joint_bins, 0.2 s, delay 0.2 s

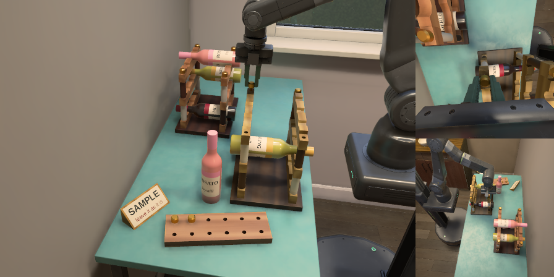R joints 3 27 89 0 64 -95, 507 -87 267, -1 0 -100, -100 -4 1, 20. Torso joints 485. Base. Camera 452 985 757, 15 -82 -55, -98 -19 1

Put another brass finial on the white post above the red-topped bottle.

128 130 130 128 124 128 0 128 128 128 128
